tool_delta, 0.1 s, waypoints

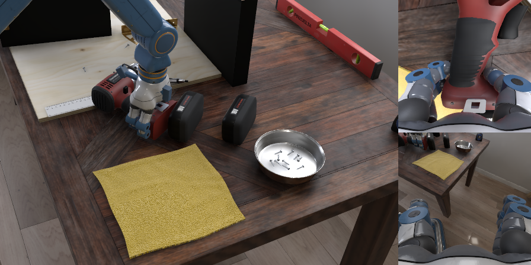R -162 599 301, 58 49 66, 78 -10 -61, 115, tips 0 -72 116, 15 70 117, -15 70 117. L -78 738 897, -6 100 4, 46 -1 89, 55, tips 0 42 115, 15 -28 117, -16 -44 117. Camera 1546, 3 66 75, 100 -4 0

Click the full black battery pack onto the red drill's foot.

R500501500 L491514497499499487485t500475492i500520491m500522495
